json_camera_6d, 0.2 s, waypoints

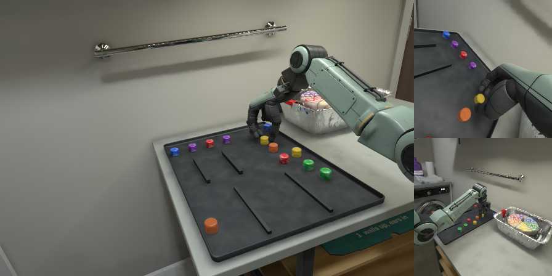R 180 -10 827, 10 91 41, -62 -27 74, 32, tips 19 31 148, 31 82 150, 9 82 150, -14 49 80. Camera 386, -10 -90 -41
{"arm": {"position": [0.180, -0.010, 0.827], "rotation": [-0.780, 0.327, -0.533, -0.618, -0.268, 0.739], "gripper": 0.032, "thumb": [0.019, 0.031, 0.148], "index": [0.031, 0.082, 0.150], "middle": [0.009, 0.082, 0.150], "ring": [-0.014, 0.049, 0.080]}}

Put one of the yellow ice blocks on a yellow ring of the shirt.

{"arm": {"position": [0.181, -0.004, 0.830], "rotation": [-0.780, 0.328, -0.533, -0.618, -0.270, 0.739], "gripper": 0.024, "thumb": [0.020, 0.035, 0.148], "index": [0.031, 0.079, 0.150], "middle": [0.009, 0.077, 0.150], "ring": [-0.014, 0.049, 0.080]}}
